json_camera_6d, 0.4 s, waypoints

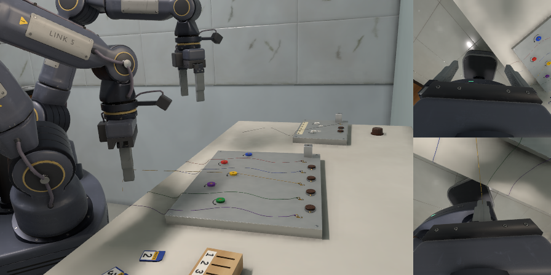R -159 76 726, 6 96 27, 12 27 -96, 0. L -40 -119 975, 6 96 27, 39 23 -89, 110. Camera 1096, -6 -96 -27
{"right": {"position": [-0.159, 0.076, 0.726], "rotation": [0.991, -0.092, 0.096, 0.117, 0.266, -0.957], "gripper": 0.000}, "left": {"position": [-0.040, -0.119, 0.975], "rotation": [0.918, -0.155, 0.365, 0.392, 0.227, -0.891], "gripper": 0.110}}

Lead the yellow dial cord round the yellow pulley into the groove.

{"right": {"position": [-0.128, 0.098, 0.641], "rotation": [0.847, -0.189, 0.496, 0.528, 0.201, -0.825], "gripper": 0.000}, "left": {"position": [-0.040, -0.119, 0.975], "rotation": [0.918, -0.157, 0.364, 0.392, 0.227, -0.891], "gripper": 0.110}}
